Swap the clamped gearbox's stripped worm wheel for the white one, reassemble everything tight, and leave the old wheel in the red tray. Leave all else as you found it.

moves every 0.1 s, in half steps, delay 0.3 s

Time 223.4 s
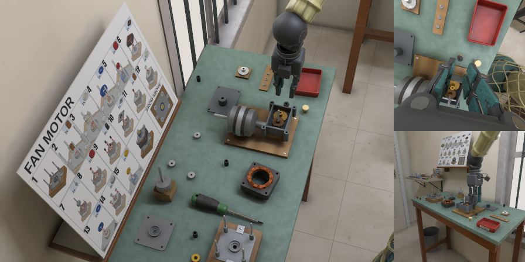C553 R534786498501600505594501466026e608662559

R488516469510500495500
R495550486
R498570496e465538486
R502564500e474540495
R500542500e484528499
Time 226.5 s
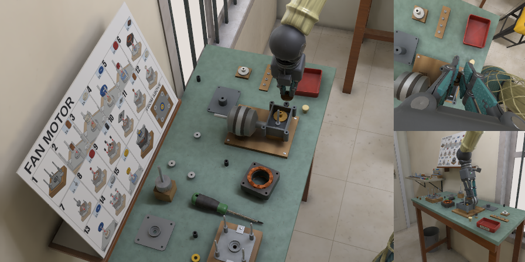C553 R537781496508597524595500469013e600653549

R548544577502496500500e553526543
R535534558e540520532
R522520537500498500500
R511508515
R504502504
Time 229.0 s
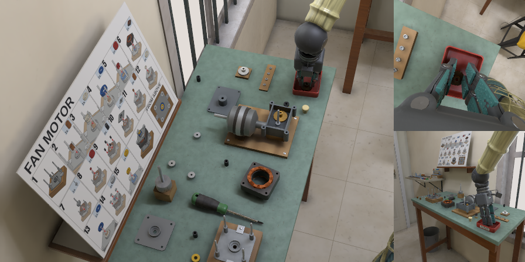C553 R554807524506597525597501475022e615667565

R427484528500504498500e475502487
R398496540500506500500e453512479
R384500543502508500500e442520475
R382498545502508500500e440524473
R384500545500506502500e440530473
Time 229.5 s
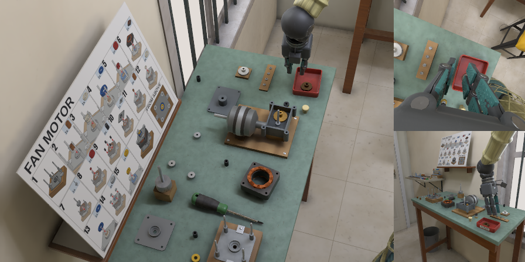C553 R542797529507597524596500473025e616662564

R390500542500506502500e444530473
R414500533e455526477
R441498521502502502500e469520484
R471498510502502502500
hold
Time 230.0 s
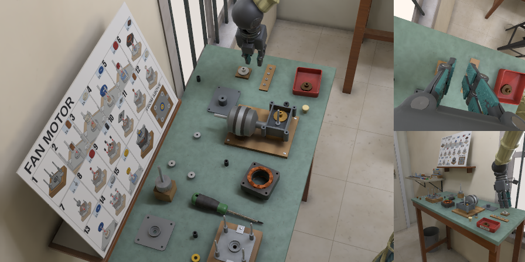C553 R512797541509597523594499466025e600669557

hold
hold
R500522502
R500544502
R500550502
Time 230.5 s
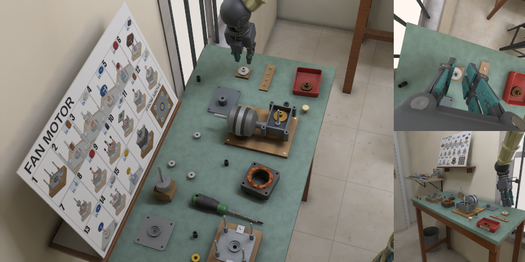C553 R506796543509597524594500465025e596672555

R498538502e492524500
R500520500
hold
hold
hold
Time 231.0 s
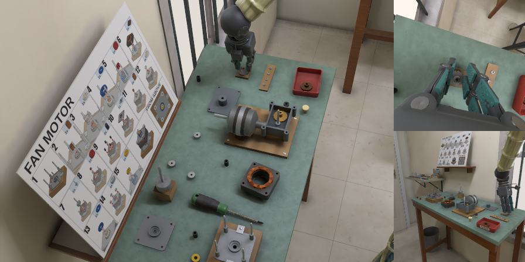C553 R506807544509597524594500465025e593677554

R500500498500500500483
hold
hold
hold
hold
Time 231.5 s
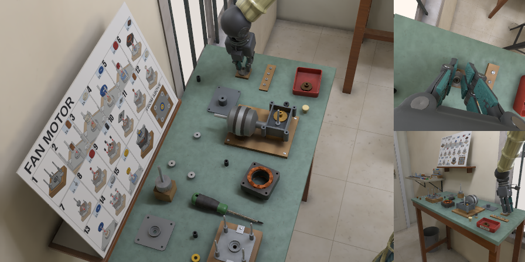C553 R506807544509597524594500465013e593678554

hold
R500478500
R502456496
R507446480
R514452459e514466499
R522454431e510466495
R531458410
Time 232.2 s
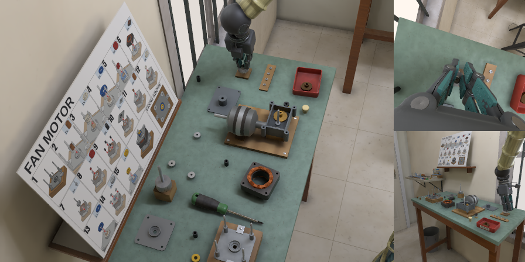C553 R506802544509597524594500465013e594675554

R536456398
R538456394e497454476
R538456394e497460478
R536456396e493462474
R536456396e490460469
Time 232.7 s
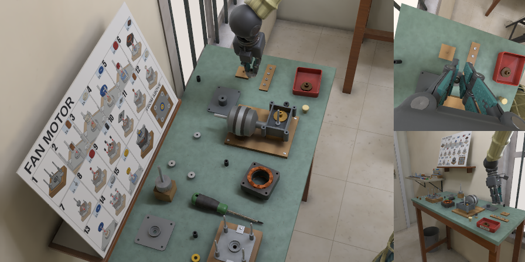C553 R513790524508597524594501465013e596663551

R536458396e488462467
R534460400e486464465
R531466412e486468467
R522486437498498500500
R512508463
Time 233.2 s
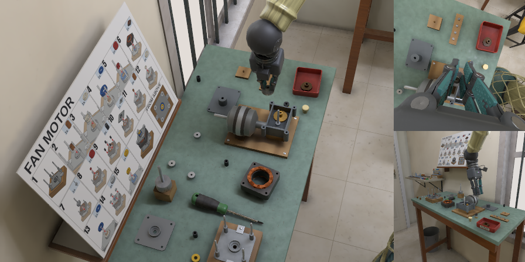C553 R523778496508597524594501465013e594652543

R505522484
R500526496
R500526500
R500524500
R500514500e494512502
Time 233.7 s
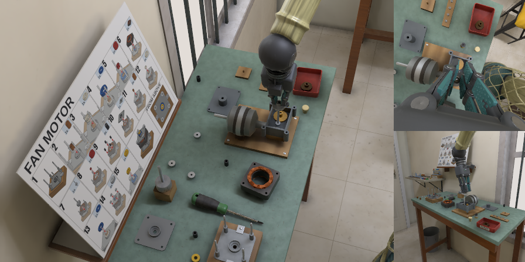C553 R528776482508597524594501466013e590649537

hold
hold
hold
R500514498
R500530498
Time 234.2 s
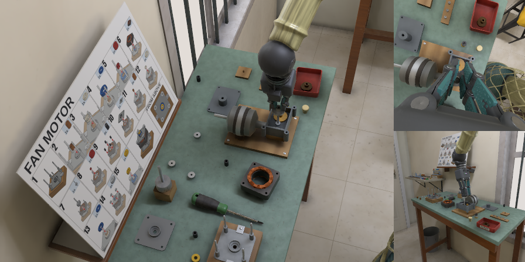C553 R528781482508597524594500466013e588652537

R500538500
R500538498e484526499
R502536498
R502534500
R500526500
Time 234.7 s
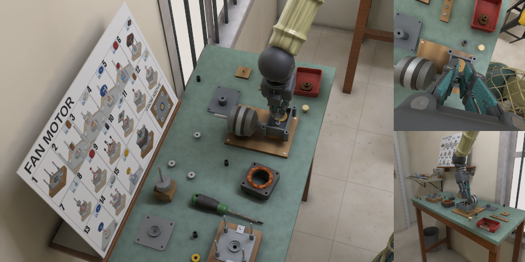C553 R528786482508597524594500466013e585654536

R500518500
R500508500
hold
hold
R500498498500500500510
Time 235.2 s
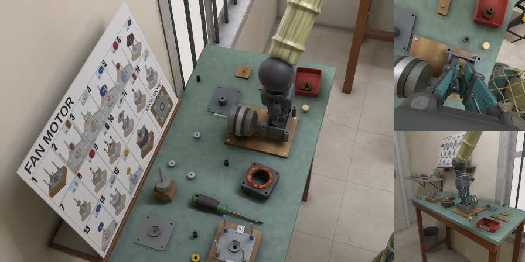C553 R528794482508597524594500466013e582659535

R500498498500500500509
hold
R500500500
hold
hold
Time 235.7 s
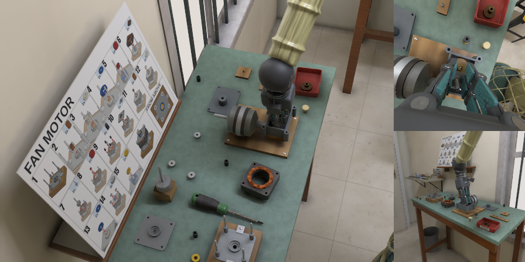C553 R528795482508597524594500466022e582659535

hold
R500478500e508492504
R500456500e518478507
R500438498e524466505
R502436500500500500510e529466508
R505450510496500500500
R509474526492502500500
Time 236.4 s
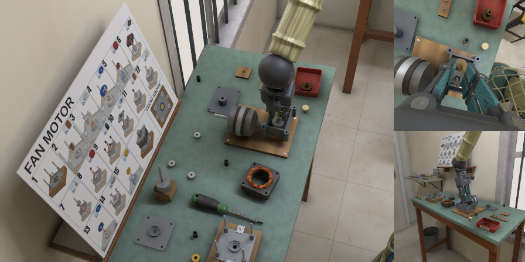C553 R528790482508597524594501466022e584657536

R517502551484502505500
R524526569476500507500e581540594
R528544573474500509500e588558599
R526558567476500509500e577562584
R515568545484500505500e543556554
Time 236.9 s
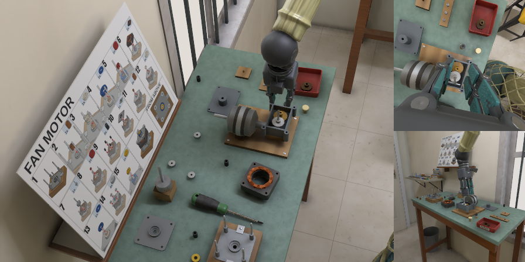C553 R530780487506598518594500466032e595652545

R507570522492500502500e507548524
R502558504e488532505
R502542500e486520499
R500522498
hold
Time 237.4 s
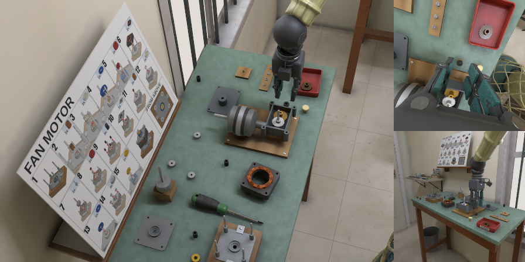C553 R535796502500600500594500466032e610667563

hold
R500498500
R500502500
R500520500
R500540498
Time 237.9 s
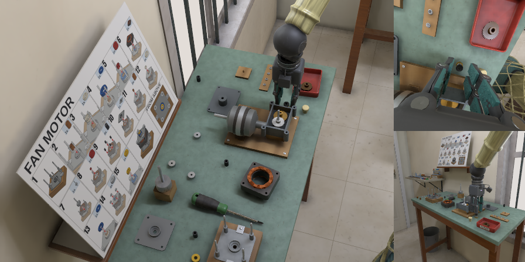C553 R535802502500600500594500466032e608670562

R500546498e484526499
R502540500e488526501
R502522500
hold
hold
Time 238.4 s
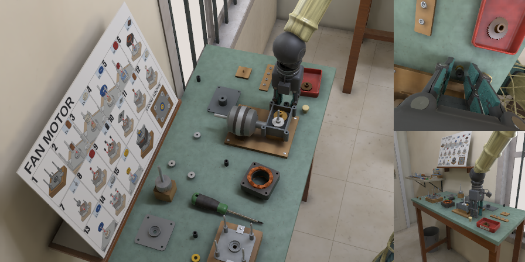C553 R535810502500600500594500466032e605674561

R500500498500500500476
R500500500
hold
hold
hold
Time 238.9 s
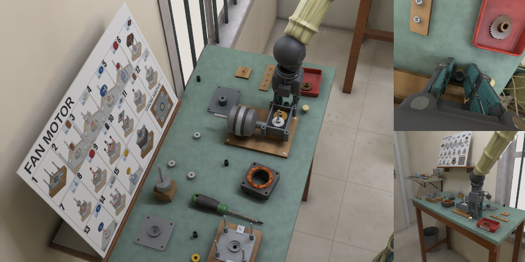C553 R535812502500600500594500466027e604676561

hold
R500474498
R500446500
R500426500e533464510
R500420496500500500500
R495418488
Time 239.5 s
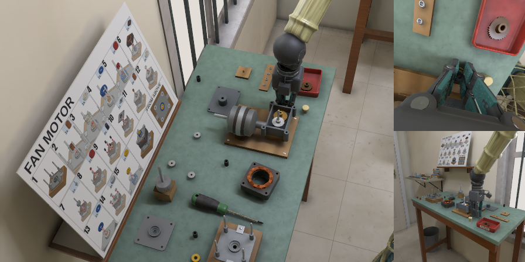C553 R535808502500600500594500466014e604675561

R491422476e514458491
R481430449e489466479
R472438423e466466464
R469450414e451470455
R471462418
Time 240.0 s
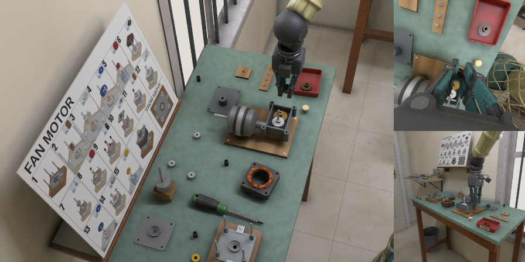C553 R534787498499600500594501466014e611663562

R479484441
R488508469
R495522486
R500526496
R500526500
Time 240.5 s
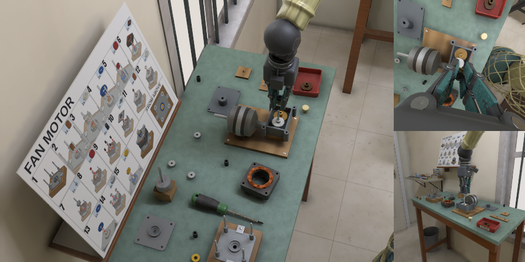C553 R527778479500600500594500466014e600656551

R500524500e494518504
R502514500e498514506
Re500504502
hold
R500500498
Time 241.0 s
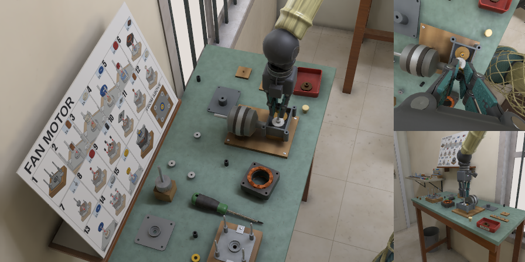C553 R527784478500600500594500466014e596659549

R500502498
R500516500
R500530500
R500536500
R500532498
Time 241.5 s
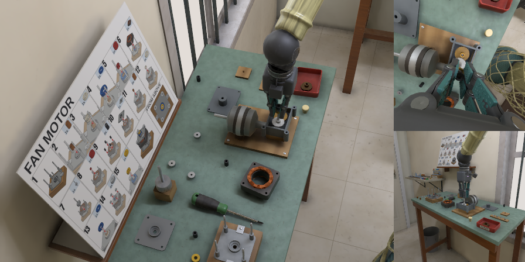C553 R527785478500600500594500466014e596660550

R500524498
R500518500e496516504
Re500512506
hold
hold
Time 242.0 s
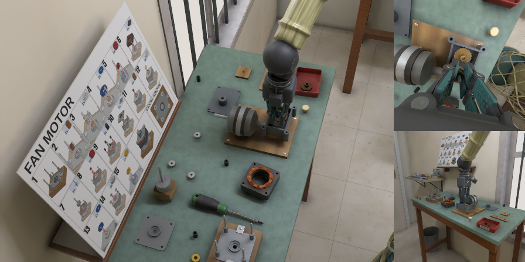C553 R527793478500600500594500466014e593663548

R500500498
hold
hold
R500500500500500500512
hold
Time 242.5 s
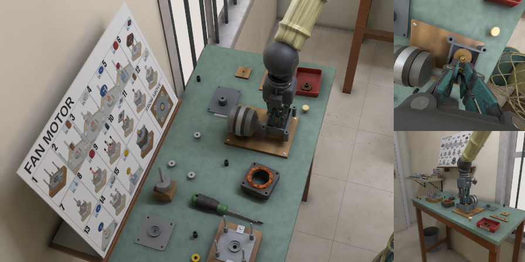C553 R527794478500600500594500466014e592665549

hold
hold
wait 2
R500480498
R500458500
R500440500
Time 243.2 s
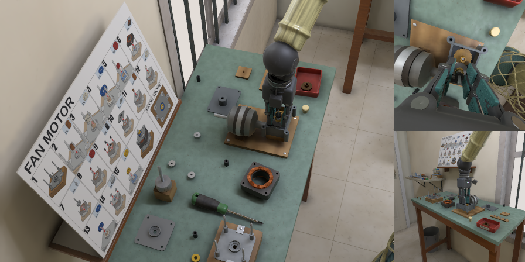C553 R527794478500600500594500466026e592665549

R498438500500500500522e527472509
R488452509
R473472522
R446492539
R425506556500502500500e490526507
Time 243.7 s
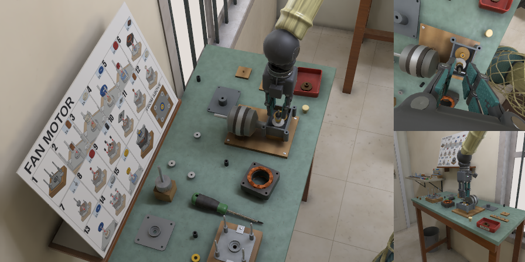C553 R527783479499600500594501466027e597659550

R414514567e484540507
R410516571e478540501
R410520571e474544497
R414528567500502502500
R427550556
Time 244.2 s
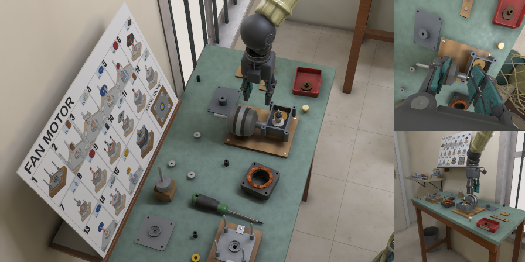C553 R511780491500600499594500465048e596663551

R442568543
R462566528502502502500
R479548515e482538495
R492524504e494522500
Re498506500
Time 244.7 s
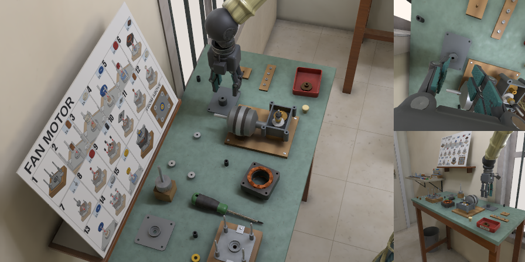C553 R491791507500600498593499464048e587676549

hold
hold
R500522498
R500542500
R500548500
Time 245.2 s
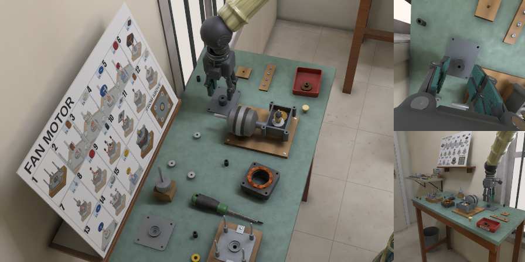C553 R488798510499600499593500463048e585681548

R500538500
R502522498
hold
hold
R500500500
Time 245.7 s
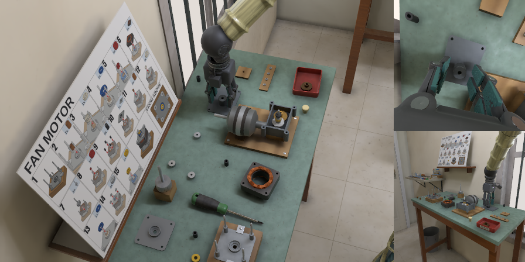C553 R487807510500600499593500463048e582686547

hold
hold
R500498500500500500464
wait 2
R500500498
hold
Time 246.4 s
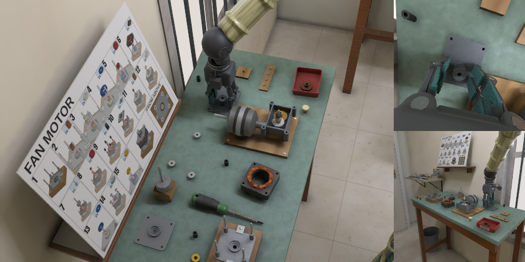C553 R487808510499600499593500463045e582686547

hold
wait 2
R500480500e506496506
R500460500
R500442500
R500430498
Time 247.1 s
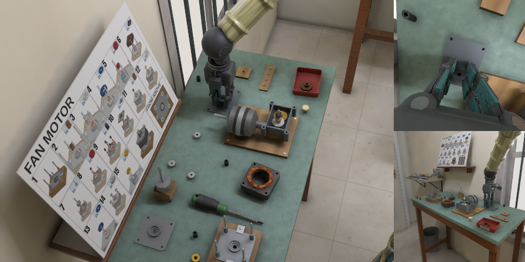C553 R488808510499600499593500463024e582686547

R500426498e518464507
R502428498
R510430491
R521432483
R544446465e529460510
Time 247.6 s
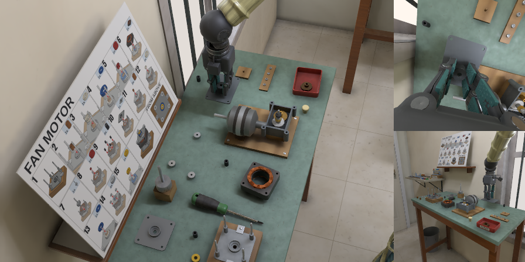C553 R488791510499600499593501463024e586678548

R565468448500498498500e531468514
R577482440e527466509
R580486435e524464505
R584488431e524468505
R584488431e520470501
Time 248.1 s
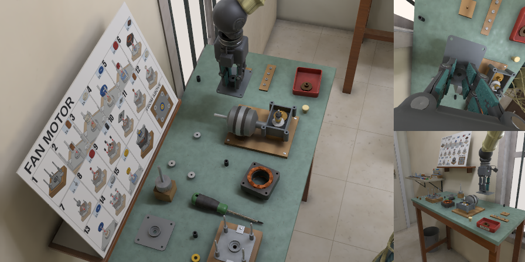C553 R499777501499600500593501464024e593667550

R580490435e516470497
R571494442500498498500e512476497
R554506457
R531520474
R513534487498500500500
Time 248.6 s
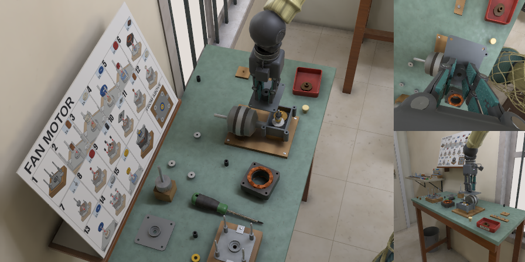C553 R521774483499600500594501465024e599657551

R504542496
R500536498
R500528498e488518501
R502524498
R502520500
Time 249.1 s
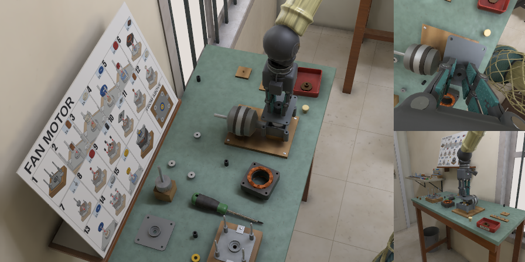C553 R527782478499600499594500465024e598658550

R500512500
hold
hold
hold
R500508500
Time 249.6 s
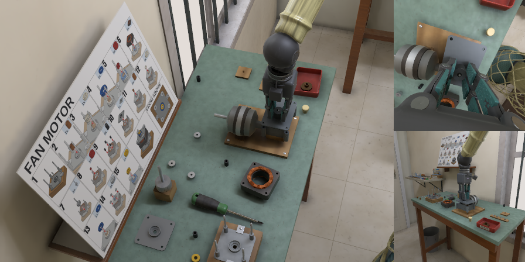C553 R527787478499600499594500465024e595661549

R500516500
R500516500
R500512498
hold
hold
hold
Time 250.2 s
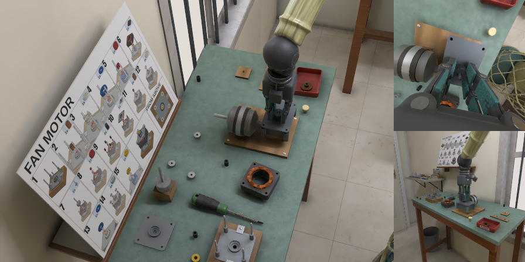C553 R527790478499600499594500465024e594662549

R500500500500500500511
hold
hold
hold
hold
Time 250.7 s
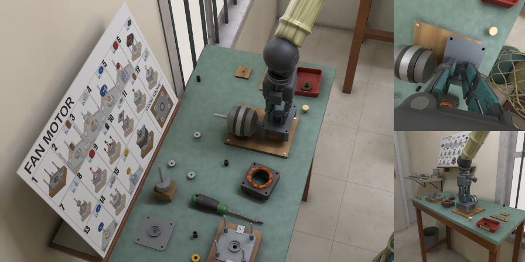C553 R527791478499600499594500465026e594663549

hold
R500486500
R500470500e512488503
R500454498e518482507
R500450502500500500483e520480507
R497462518e523484509
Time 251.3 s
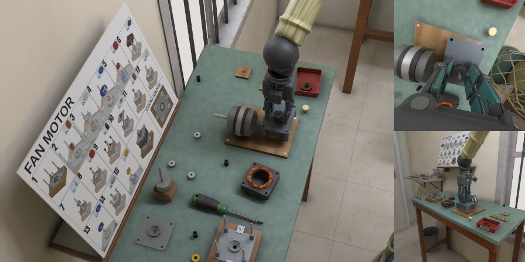C553 R527789478499600499594500465035e594662549

R492478539e527496518
R486504571e532516532
R482528599e534532540
R480546611e530540538
R480556609e524546535
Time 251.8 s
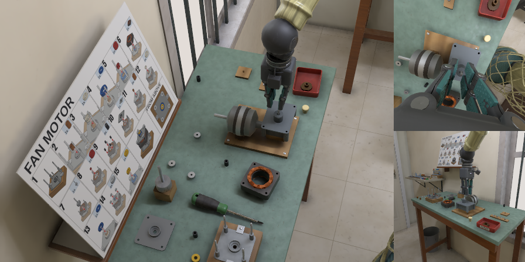C553 R526780484499600499594501465018e600658552

R482568601e514552529
R483578591e503554522
R488582567e493552512
R494580538e484546503
R497560514e484532499
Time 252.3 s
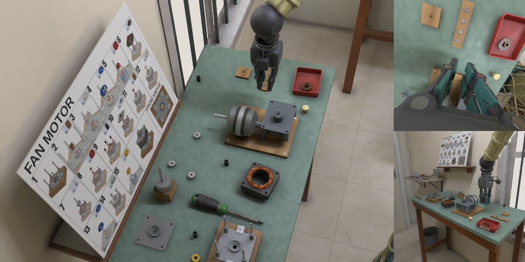C553 R520795513500600499594500465018e608669562

R498534500e488518497
R500514496e492506496
Re496504498
hold
hold
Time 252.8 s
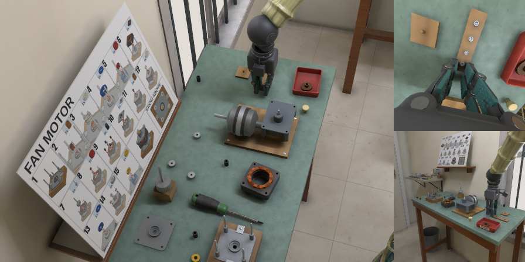C553 R519811521499600499594500465018e605680563

R500500500500500500488
hold
hold
hold
hold
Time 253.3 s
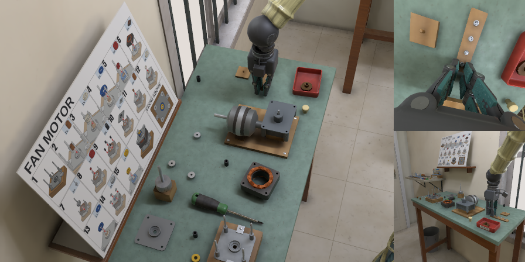C553 R519811521499600499594500465008e605680563

R500500498500500500497
hold
hold
R500500498500500500510
hold
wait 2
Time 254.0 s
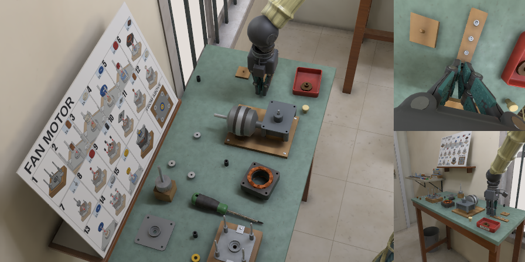C553 R519811521499600499594500465008e605680563

hold
hold
hold
hold
R500500500500500500489
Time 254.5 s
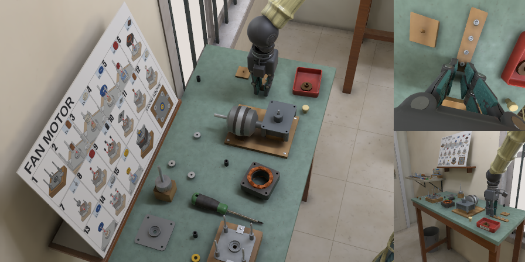C553 R519811521499600499594500465018e605680563

hold
hold
hold
hold
R500500498500500500497
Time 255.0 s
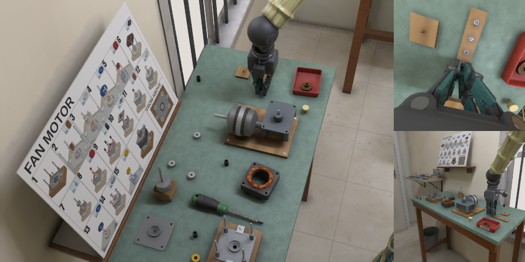C553 R519811521499600499594500465008e605680563

hold
hold
R500500500500500500510
hold
hold
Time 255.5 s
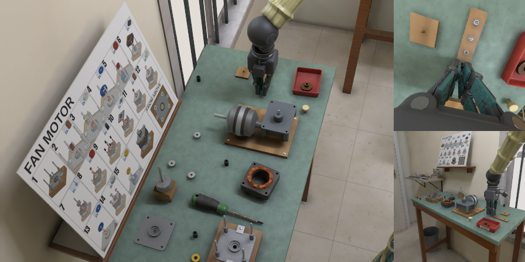C553 R519811521499600499594500465008e605680563

hold
hold
hold
hold
hold
